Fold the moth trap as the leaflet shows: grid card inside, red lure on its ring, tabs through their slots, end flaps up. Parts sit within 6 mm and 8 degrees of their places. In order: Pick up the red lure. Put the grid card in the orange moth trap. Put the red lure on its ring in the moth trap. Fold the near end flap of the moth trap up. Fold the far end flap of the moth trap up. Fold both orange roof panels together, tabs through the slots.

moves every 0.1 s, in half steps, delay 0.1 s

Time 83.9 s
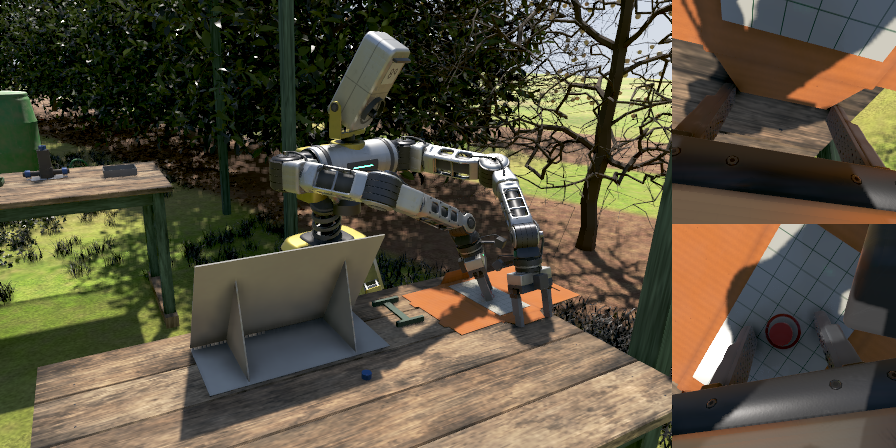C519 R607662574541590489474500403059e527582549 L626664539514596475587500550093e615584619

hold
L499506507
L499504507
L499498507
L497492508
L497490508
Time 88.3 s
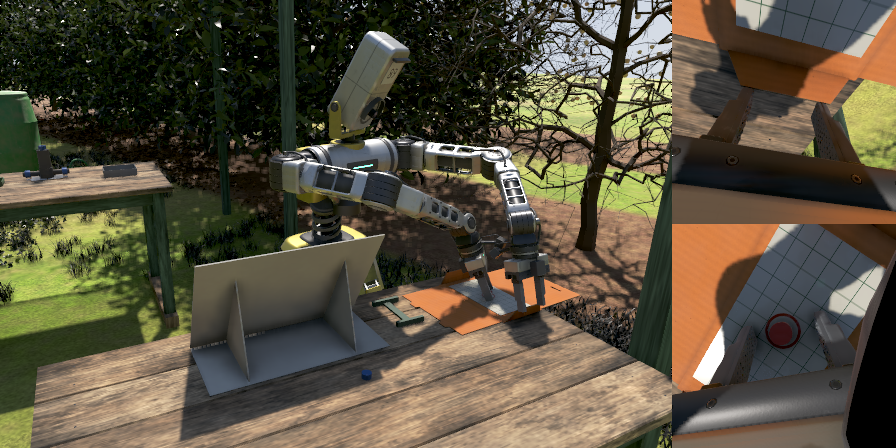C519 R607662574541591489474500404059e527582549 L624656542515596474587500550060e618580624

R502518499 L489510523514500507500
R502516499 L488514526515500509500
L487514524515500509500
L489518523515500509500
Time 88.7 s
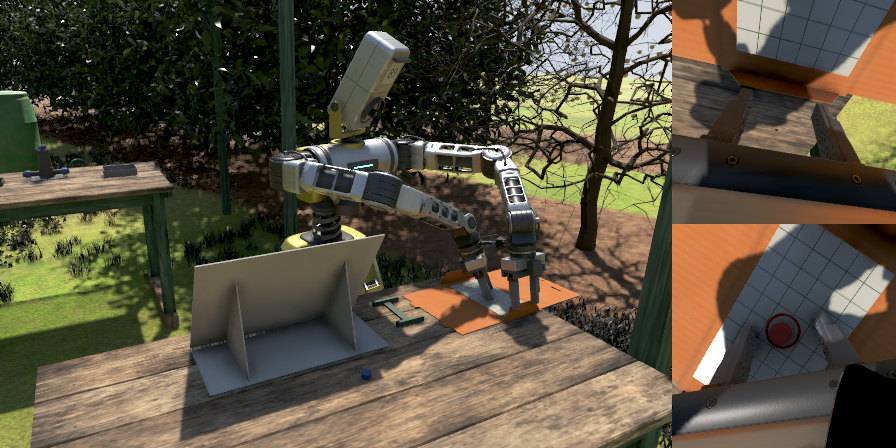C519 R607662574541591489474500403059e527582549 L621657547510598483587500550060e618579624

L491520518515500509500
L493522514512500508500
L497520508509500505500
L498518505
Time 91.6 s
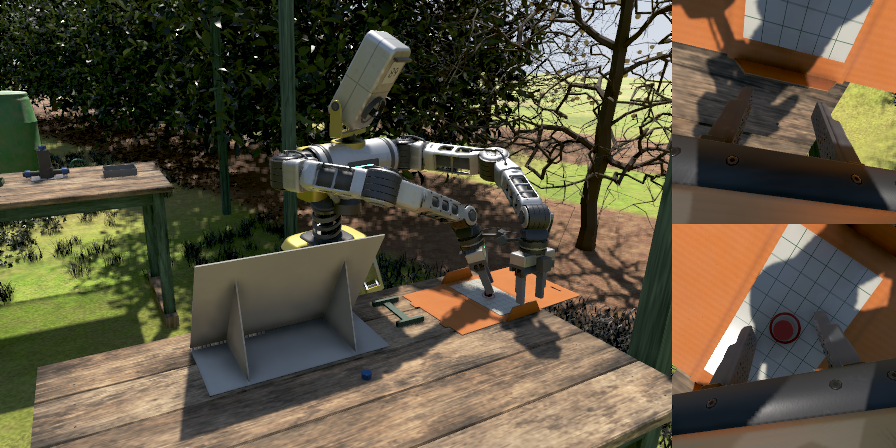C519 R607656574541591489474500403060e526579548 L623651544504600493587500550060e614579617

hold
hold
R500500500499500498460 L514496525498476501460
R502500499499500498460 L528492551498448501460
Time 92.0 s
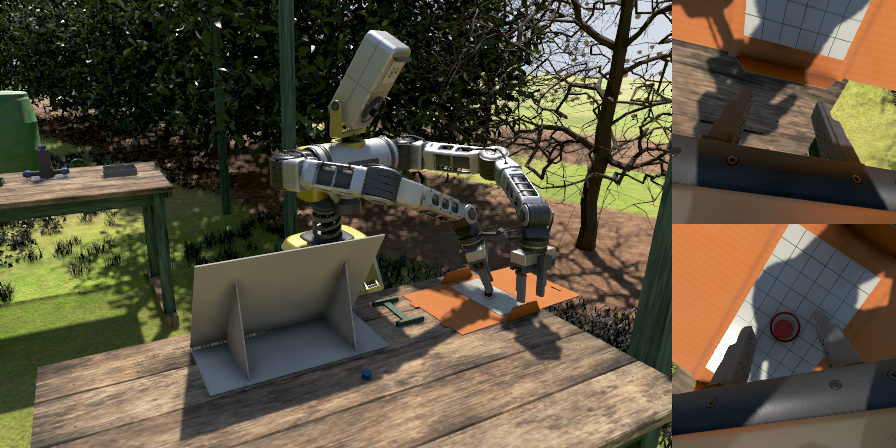C519 R607656574541591489474500403059e526578548 L623650544504600493586500552058e614578617

R502500499500500500460 L535492561496430502460e532478556
R500500500500500500481 L534494559496422502480
L533496557497418503500
L534498559497416503500
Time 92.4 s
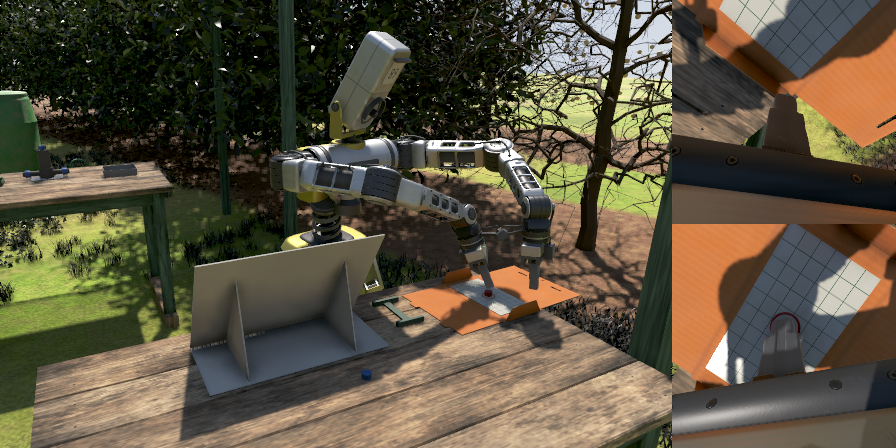C519 R607656574541590489474500403000e526578548 L630649557507600493547503588000e620574629

L534500559496416502500e517488547
R495500498501502502500 L532502560496416502500e515486546
R467490486503512507500 L532500560497416503500e513490547
R435482473508524512500 L534502559497416503500e511494548
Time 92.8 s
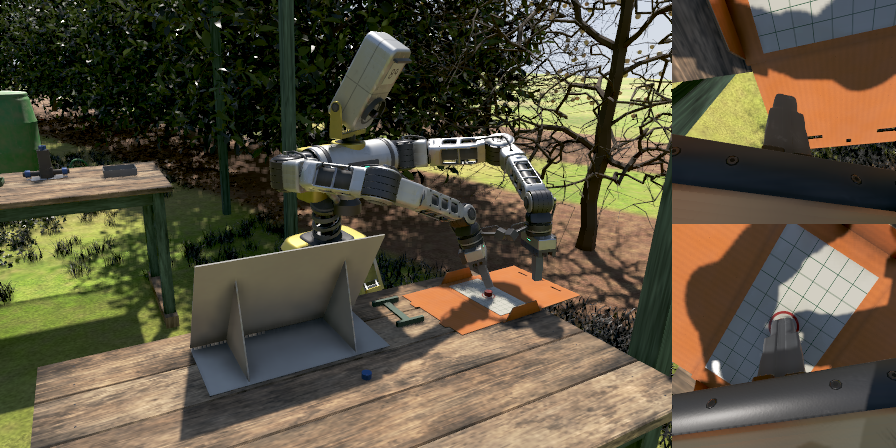C519 R606656573540591489472500404000e526578548 L637649571509599495485506599000e624572640

R411484464512534516500 L534502559496416502500e510498546
R400486460514542520500 L532504560498416501500e508496545
R396490460513546523500 L532504560497416503500
R394494461514546525500 L531504558497416503500
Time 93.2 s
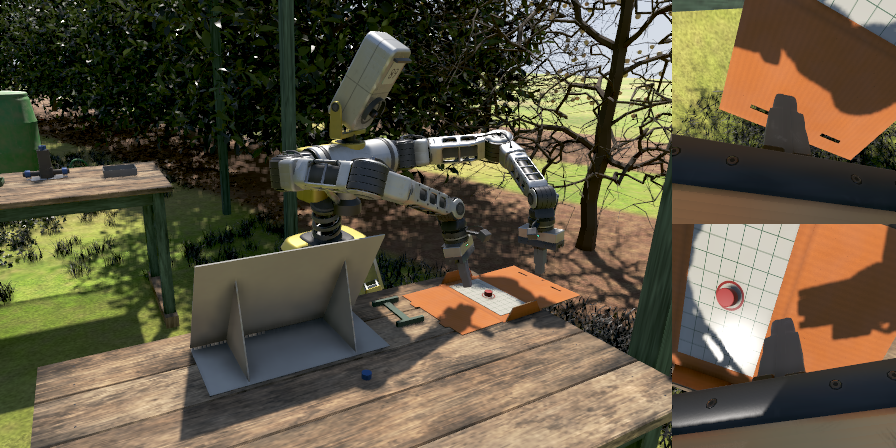C519 R586652565525596488447503415000e517572538 L644649584509600499429508570000e626571651

R394500461515546524500 L529508559496416502500
R396506462515544522500e444488464 L529508559496418502500
R406512468512540521500 L532510560497418503500
R422518474511534519500 L533514557497416503500e499502536
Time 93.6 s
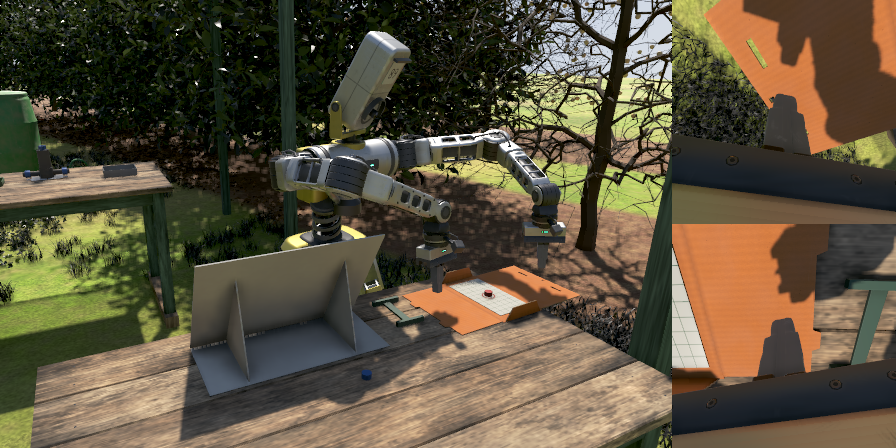C519 R564652556505600492422499437000e505569529 L651651597507600501401507514000e627572661

R445530481509524514500 L530518556498416501500e499510536
R468532488503512507500 L529520553498422501500e499520536
R487520495502504504500 L522528543498446501500
R495508498 L515532528498474501500
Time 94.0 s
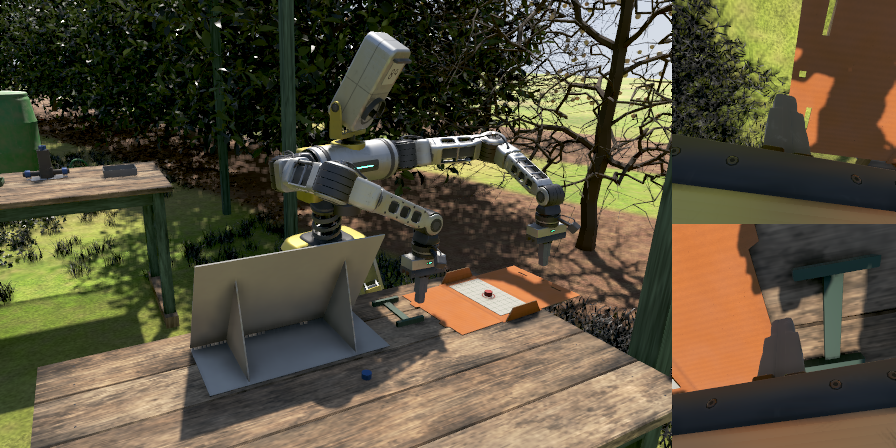C519 R554658552496600497414495450000e499571525 L657655610505600503410505456000e626575669

L509520514500492500500
hold
hold
hold
R501518502 L497520497
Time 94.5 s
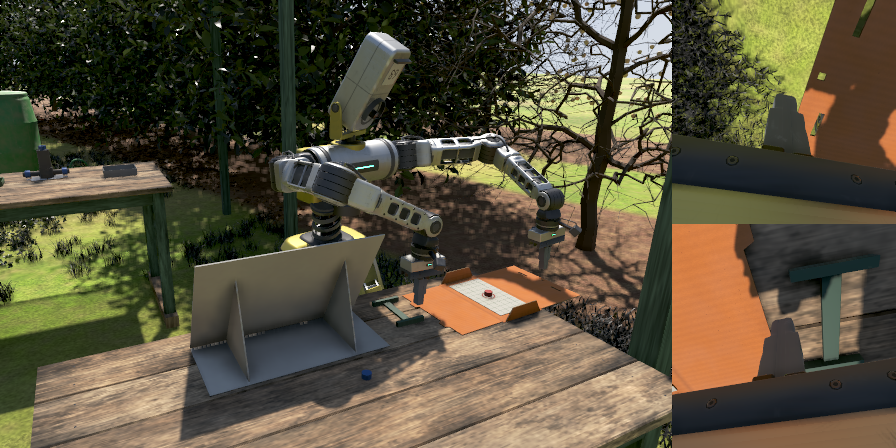C519 R553658552495600498414495450000e498571525 L658658612505600503413505450000e626577671

R503532501 L496538495
R504532500 L495538498
R506524504 L494524496
R510512508 L488512492
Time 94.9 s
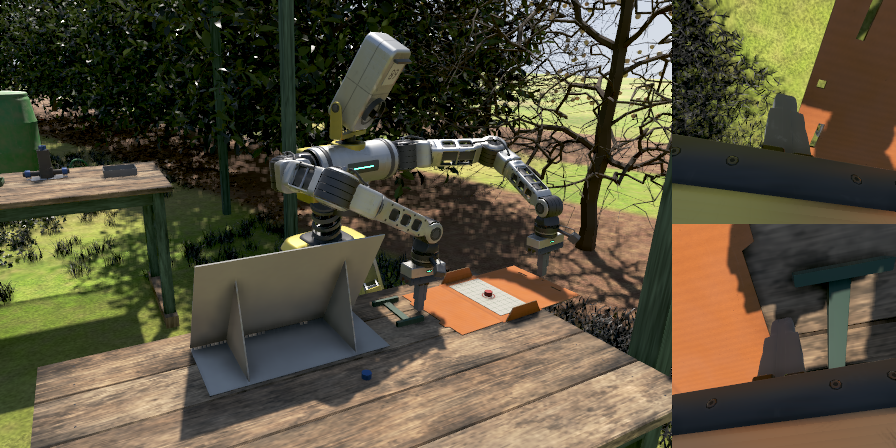C519 R554664552495600498414495450000e500575525 L657664612505600503413505451000e627579669

R515504509 L485504491
R517500508 L489500494
R514496507501500497500 L494496496
R511486506 L493484494
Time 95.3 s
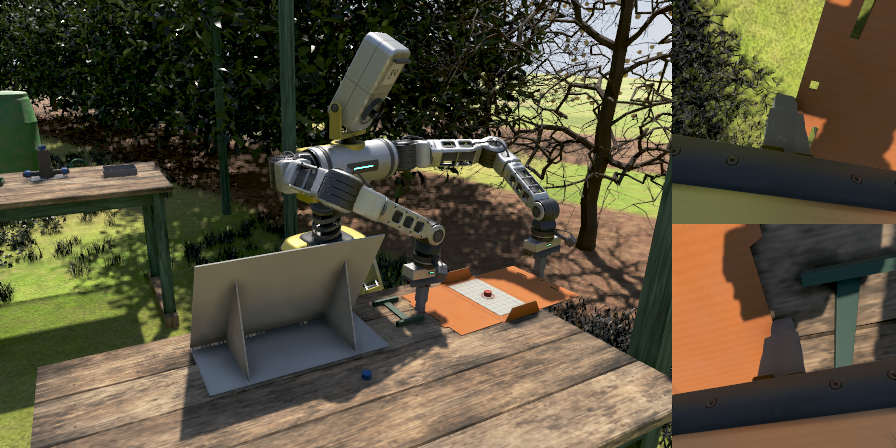C519 R555664553494600497414493450000e502576526 L655666611505600503413506450000e627579668

R510474507 L490472493
R510466508 L488462492
R515462509 L485456491
R517460508 L482454489
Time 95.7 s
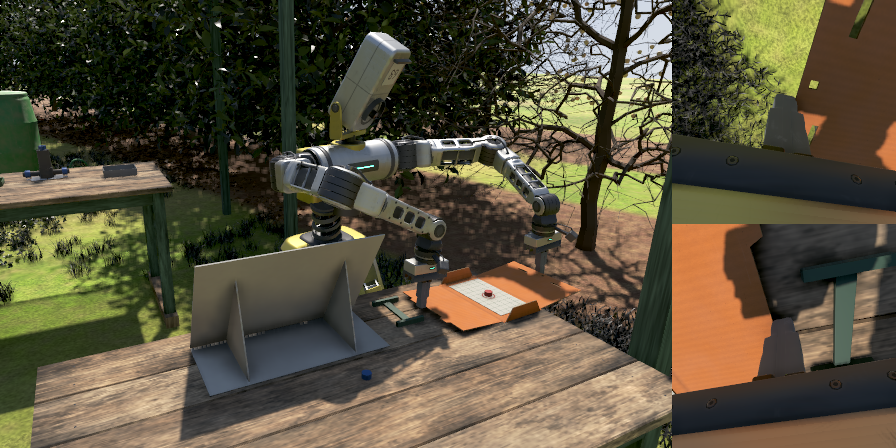C519 R556660553494600497414493450000e501573526 L655661611506600504414507450000e626578670

R518460509 L481454487e498480505
R518462511 L479456488
R518468509 L480462490
L488484492
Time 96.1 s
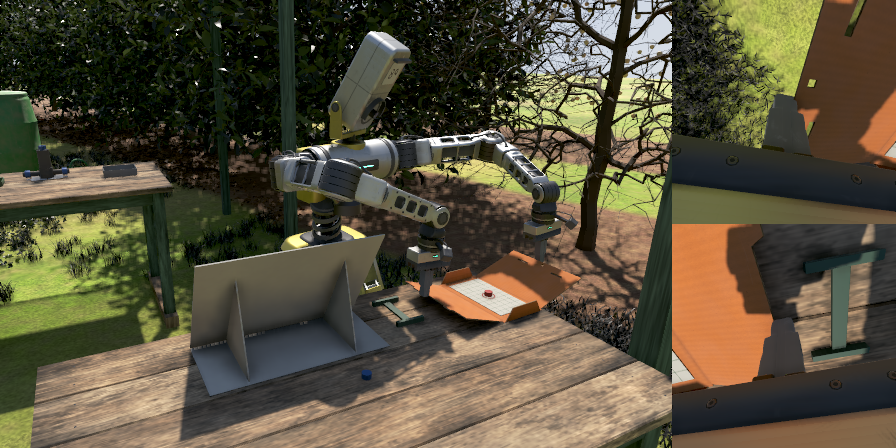C519 R558653554494600497414493450000e502569527 L653651609506600503414507450000e626574672

R505502502 L497506497
R497522499501500497500 L506530504
R491536495 L512546508
R489538494 L515546509
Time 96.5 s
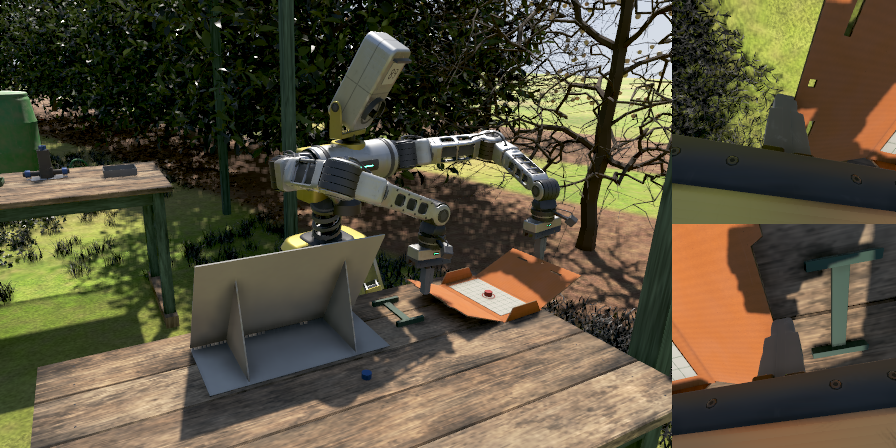C519 R557653554494600497414493450000e501570527 L653651609506600503414506450000e626575672

R488536492 L514536507
R489524494 L511522506
R489510496 L510512507
hold
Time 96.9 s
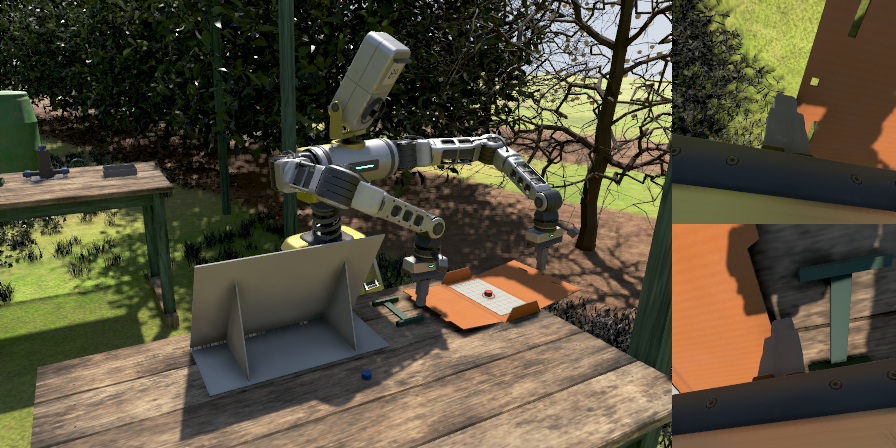C519 R555660553495600497414494450000e500573525 L656659611505600503413505451000e626577671

R499500498 L503500501
hold
hold
R500508500 L498506501
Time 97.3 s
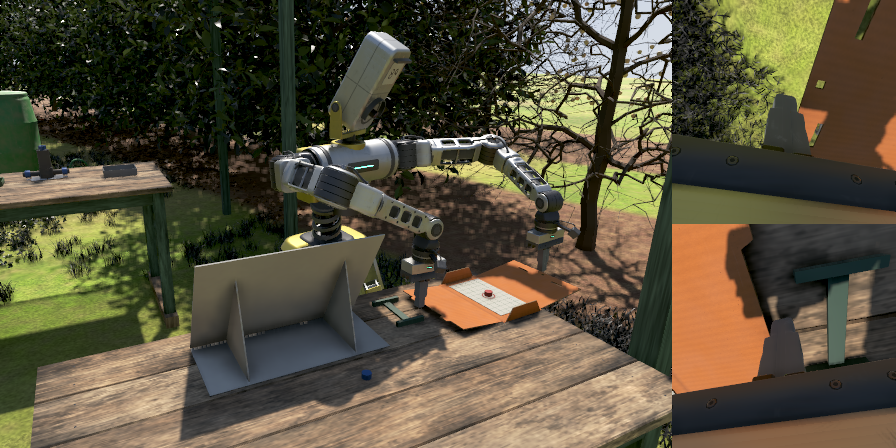C519 R554660553495600497414495450000e499573525 L657660612505600503413505451000e626578671

R500516500 L498512501
R503516501 L496514500
R505512502 L495512498
R507506506 L491506495
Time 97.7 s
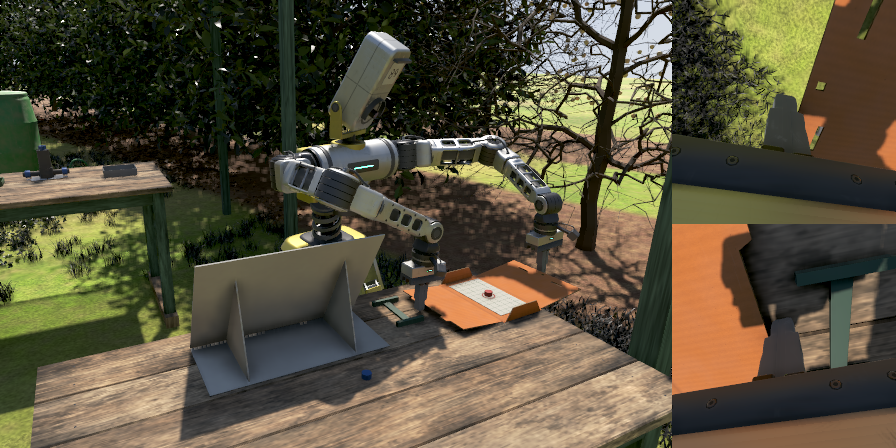C519 R554663553495600497414494450000e500575525 L657662612505600503413505451000e626578670

R510498507e509494505 L490498493
R509482505e510484507 L490478493
R511464506 L488458492498500501500e499484507
R515454509502500495500 L482446491498500505500e497480512
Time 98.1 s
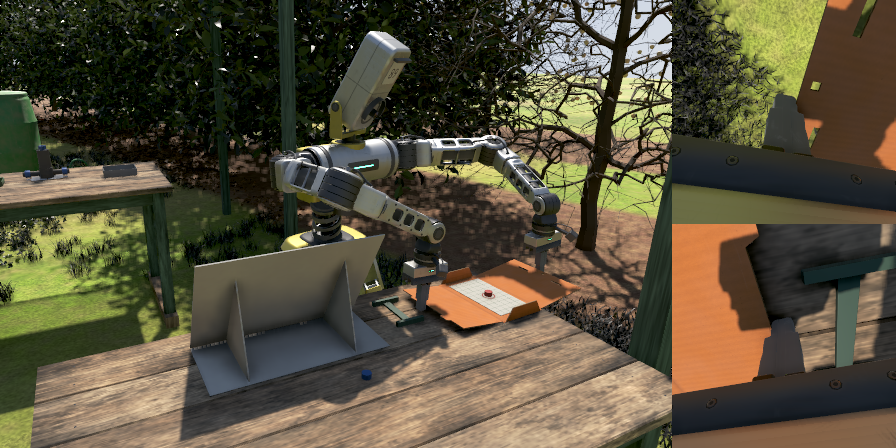C519 R556662553495600497413494450000e502574526 L655661611505600503413506450000e626578670

R520450510505500491500 L477442489495500509500e497480512
R524448513509500485500 L471440485491500515500
R529446515511500477500 L465436481490500520500
R535448519512500474500 L459436477490500520500
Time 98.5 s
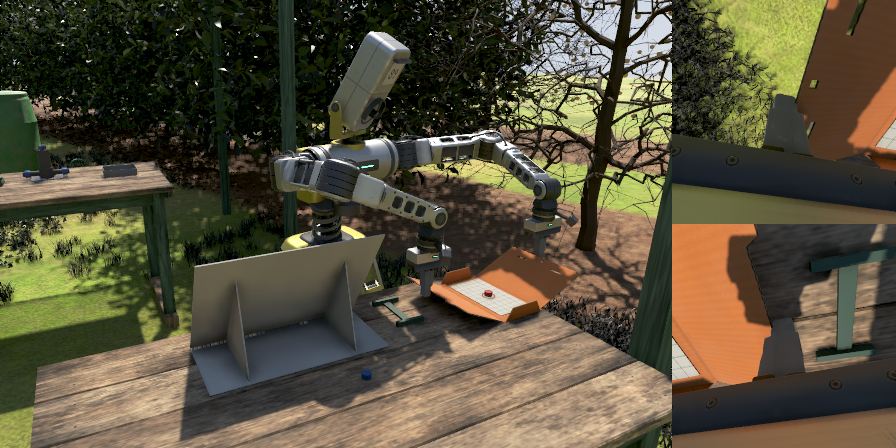C519 R559652555500600500413500450000e499569525 L652648609500600500413499450000e626574673

R539450522514500474500 L453440475490502520500
R544454524515500475500 L447446472488502521500
R547458525513500476500 L442450470489500523500
R552466527512500474500 L438458465490500522500
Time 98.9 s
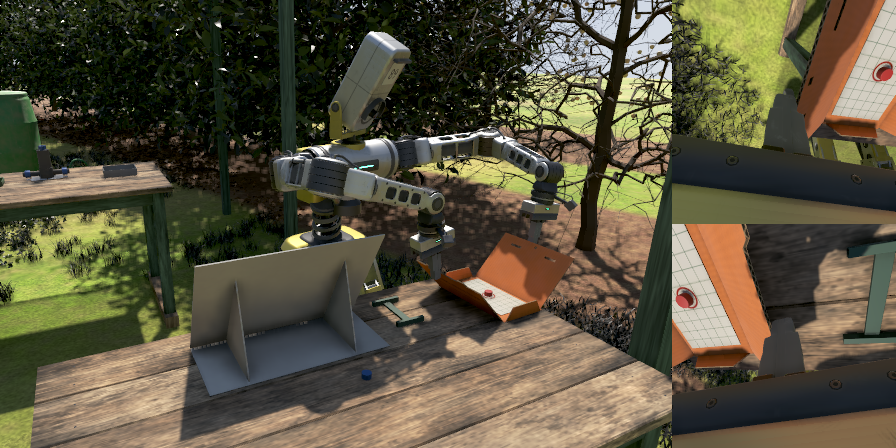C519 R566642560518598511415521451000e494568523 L642636603485598491414483451000e625572675

R553472528512500474500 L435466464490500520500e500488491
R553480528513500476500 L433476465490500520500
R553488528513500476500 L434484467490500520500
R552496527513500476500 L438494465490500520500
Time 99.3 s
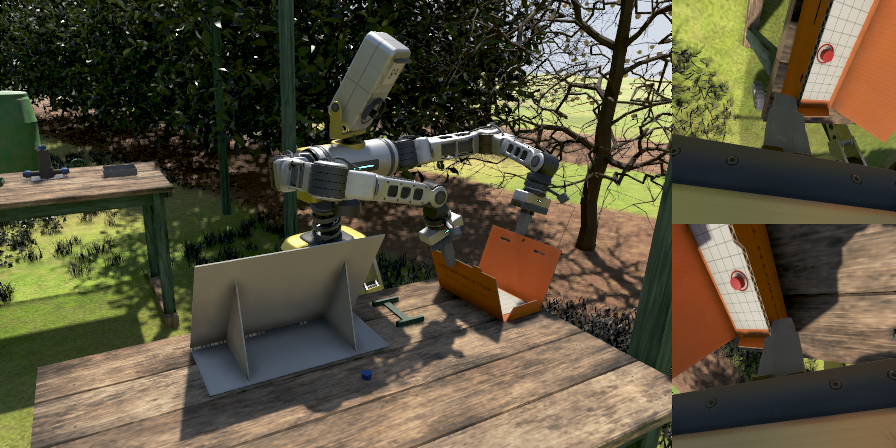C519 R577636566535592520421540454000e495570523 L628628595470594483418466453000e625570674

R549500526513500476500 L441500468490500520500
R547506525511500477500 L450506472488500521500
R544512524511500477500e510528502 L459510477488500521500
R541516523513500476500 L467510482490500520500
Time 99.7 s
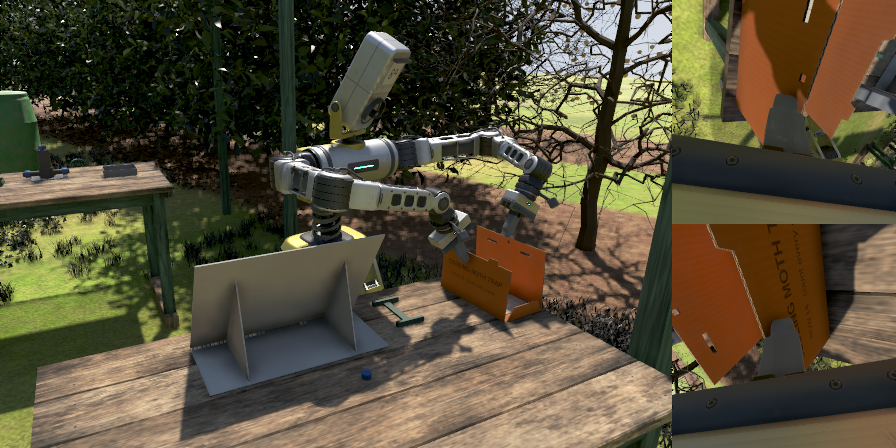C519 R588635572550582529429558459000e498576524 L616627588457587475425450457000e626572672

R536520521512500479500 L474512486491500518500
R529520515507500486500 L480510490494500511500
R524516513 L489508494
R518514509 L491506495
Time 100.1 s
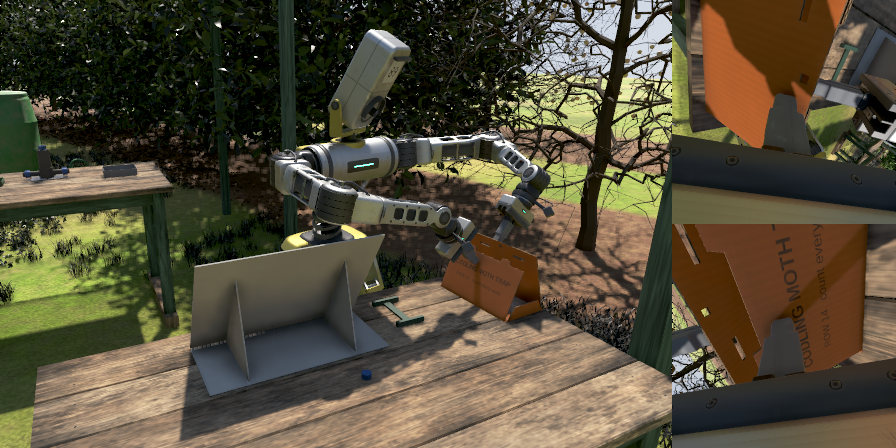C519 R596638577561571535439571465000e500583525 L610629585447579469432439460000e626575672

R511512506
L497504499
hold
hold
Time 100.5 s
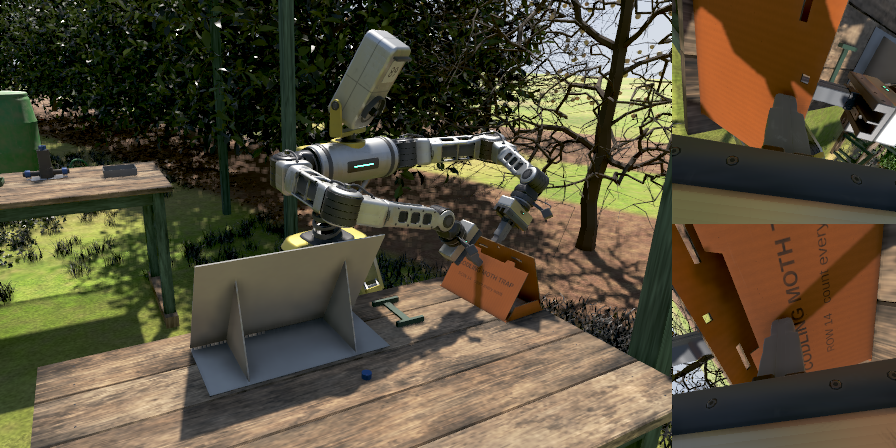C519 R599641578562570535439571465000e502585526 L609630584446579469432438461000e626575671

hold
R503502501
R505504502 L497502499
L497504497
R503504501 L494504496
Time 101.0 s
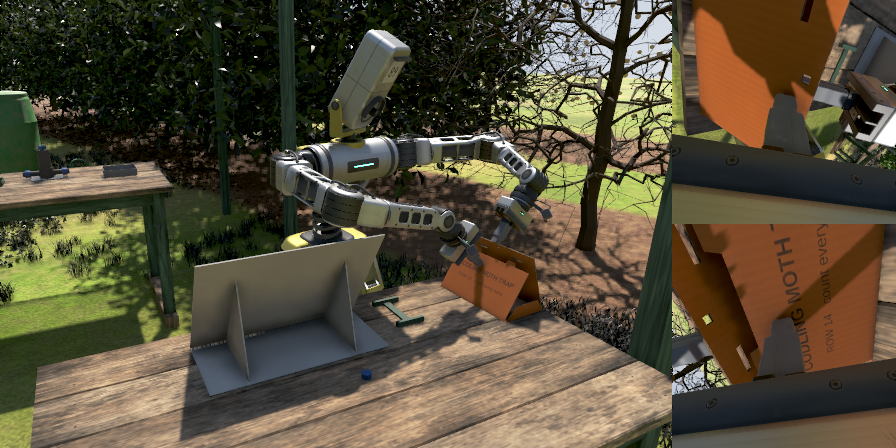C519 R599641578562570535439571465000e503585527 L608630584446579469432438461000e626575671

L490506493
L488506492
L488506492
L488506492
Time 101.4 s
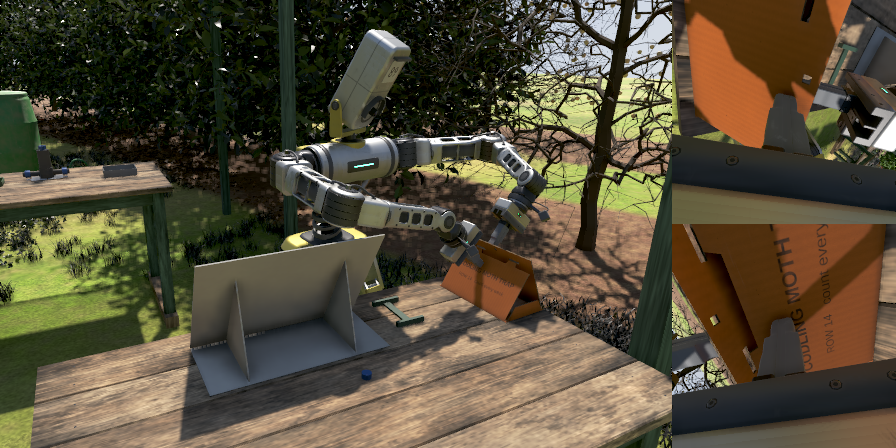C519 R599641578562570535439571465000e503585527 L606631583446579470432438460000e626575670

R500500500 L489508494
R499500498 L489508494
R497498499 L489506494
L491506495
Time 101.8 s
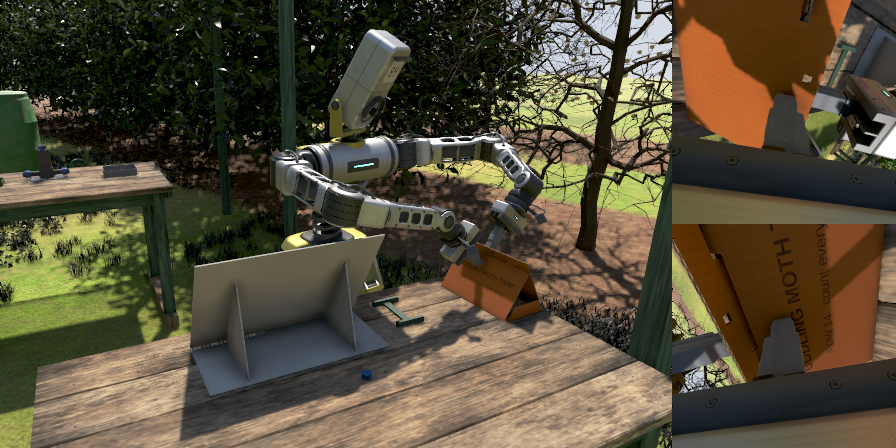C519 R599641578562570535439571465000e503585527 L604633581447579469432438461000e627575669

L494506496
R503500501
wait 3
R497494497 L503500501
R489486494 L510492507
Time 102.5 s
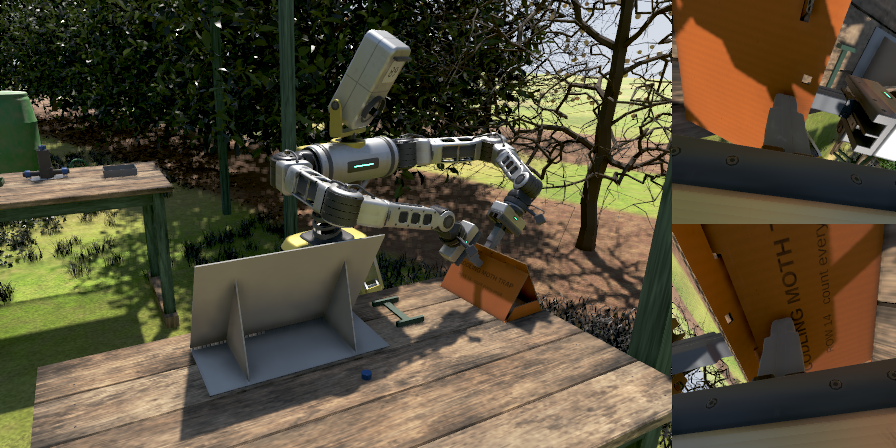C519 R599641578561571535439571465000e503585527 L603633581446579469432438461000e627576668

R471468485 L529472515
R456450476 L544450524
R450436472 L550436528
R453436475 L547434527
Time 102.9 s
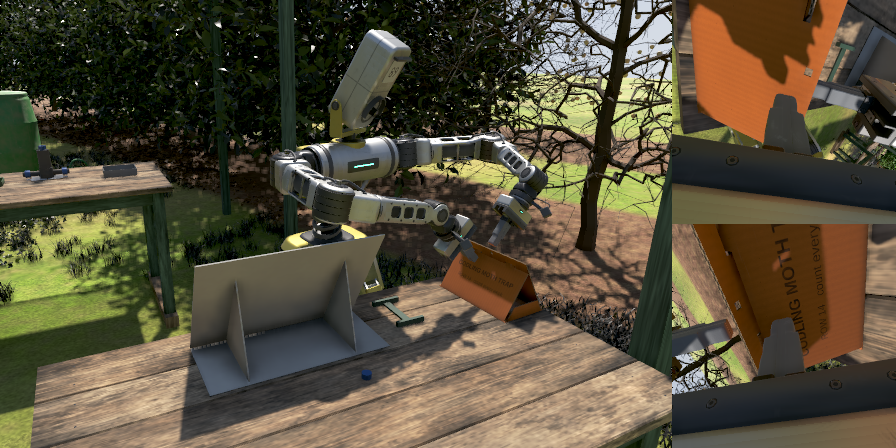C519 R593634575562571535439571465000e496581523 L609627584446579469432438461000e626575671

R471460485 L530458517
hold
hold
hold
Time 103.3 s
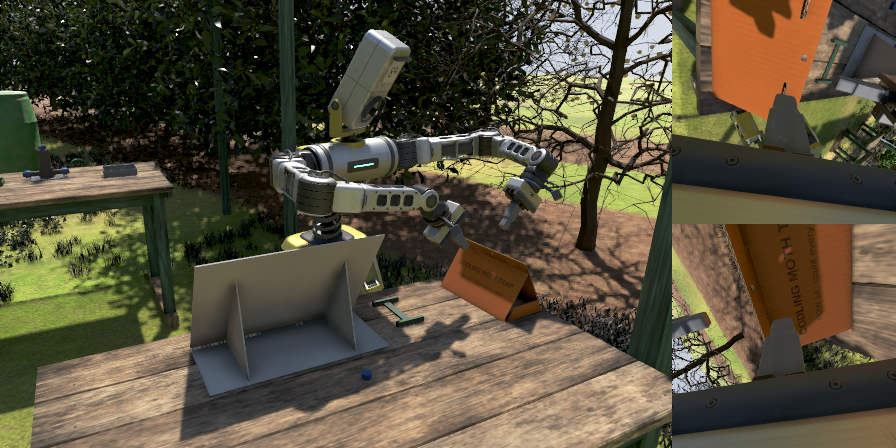C519 R586625571562571535439571465000e488576520 L615618588446579469432438461000e625573674

R482474491500500500540 L518476509500500500540e498490505
R467452482500500500540 L534452517500500500540e497484508
R467452482500500500540 L533452518500500500540e497488508
R477470489501500502519 L521468512500500500523e499494503
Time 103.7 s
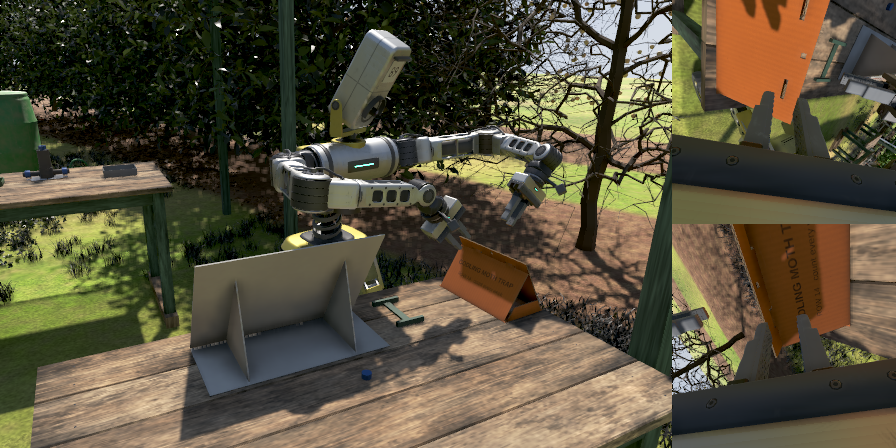C519 R583620569562571535439571465041e484574519 L619613590446579469432438461036e625571675

R489486494 L511486506e498492501
R497496499500500500500 Le500498500
hold
L500500500
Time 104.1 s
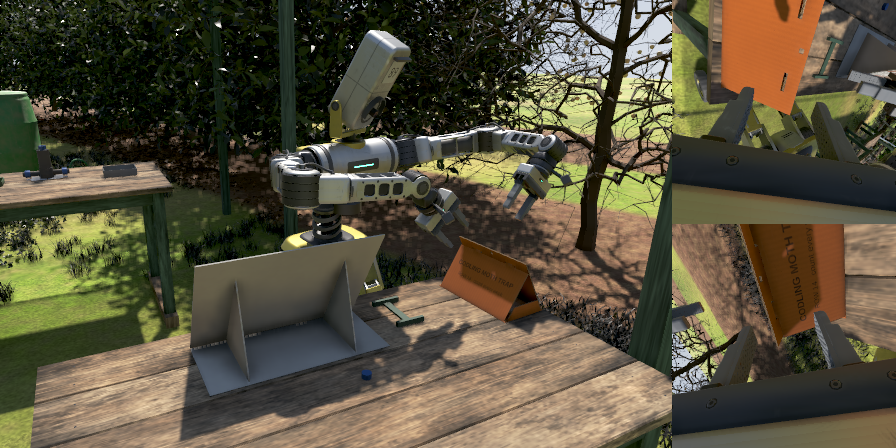C519 R580616567561571535439571465060e480572518 L622608592446579469432438461059e625570676

hold
hold
hold
hold
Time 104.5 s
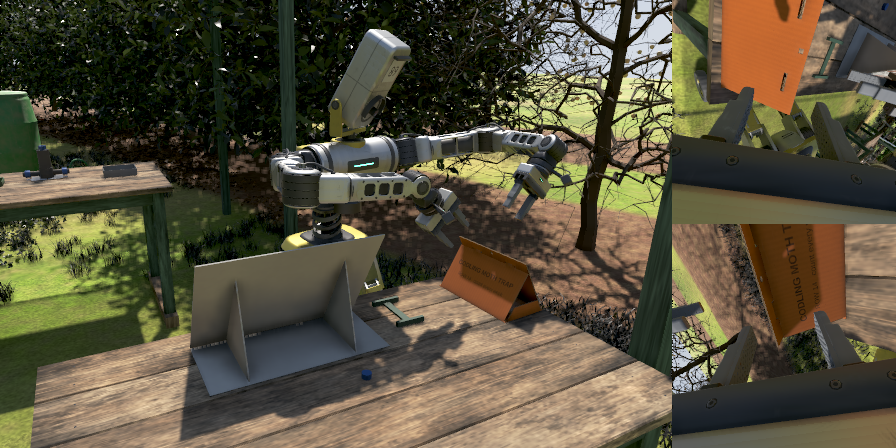C519 R580616567561571535439571465060e481572518 L622608592446579469432438461059e625570676

hold
hold
hold
hold
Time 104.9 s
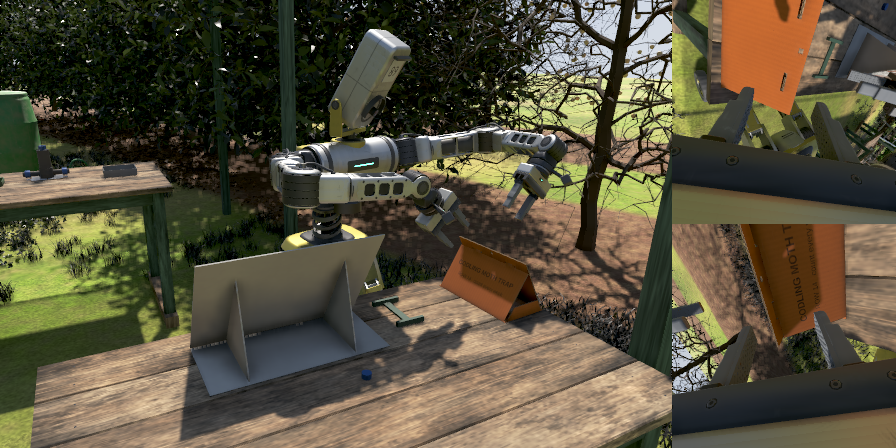C519 R580616567561571535439571465060e481572518 L622608592446579469432438461059e625570676

hold
hold
hold
hold
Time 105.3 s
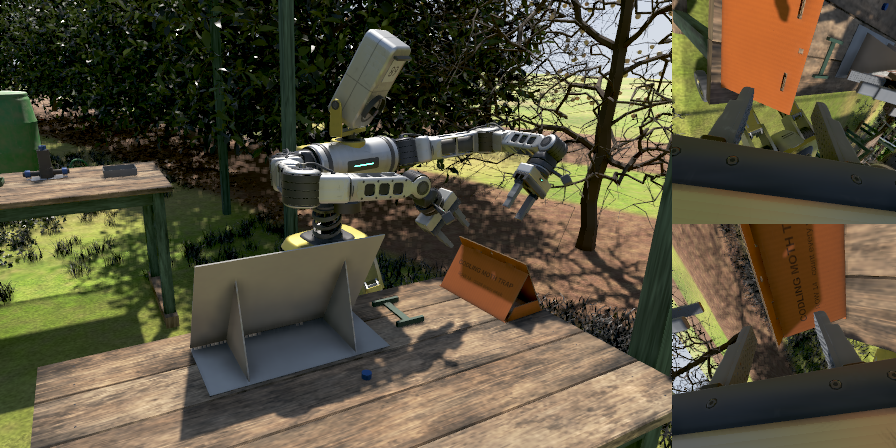C519 R580616567561571535439571465060e481572518 L622608592446579469432438461059e625570676

done
